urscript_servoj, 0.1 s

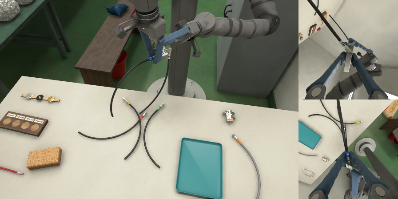R joints 87 6 -59 46 130 -144 -45, 662 -75 261, -10 9 -99, -65 -76 0, 7. L joints 42 27 -61 111 -18 -31 28, 611 -69 281, 75 -65 14, 33 55 77, 16. Camera 1228 13 753, -61 -13 -78, -16 99 -4
servoj([1.5168, 0.1070, -1.0299, 0.7951, 2.2657, -2.5062, -0.7922]) # right
rq_move(242) # right
servoj([0.7341, 0.4749, -1.0606, 1.9436, -0.3170, -0.5431, 0.4960]) # left
rq_move(221) # left

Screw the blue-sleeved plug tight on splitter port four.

servoj([1.5203, 0.1068, -1.0320, 0.7964, 2.2721, -2.5088, -0.7870]) # right
rq_move(219) # right
servoj([0.7374, 0.4764, -1.0671, 1.9388, -0.3071, -0.5453, 0.4951]) # left
rq_move(255) # left
